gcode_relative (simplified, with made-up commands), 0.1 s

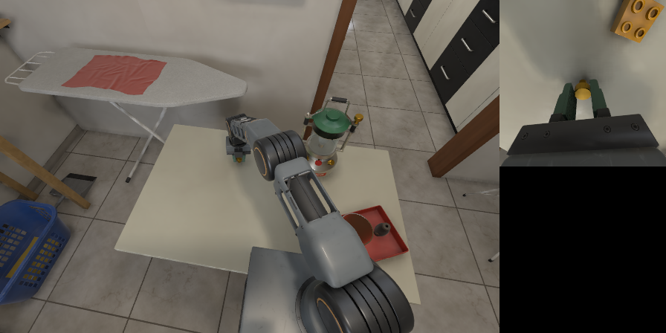R 576 308 34, 0 1 -100, 18 -98 -1, 25. Base. Camera 11 177 812, 56 8 -83, 15 -99 0

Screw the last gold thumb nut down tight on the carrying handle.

G91 G1 X0.0 Y0.1 Z2.9 A0.0 B0.0 C0.0 S0.0
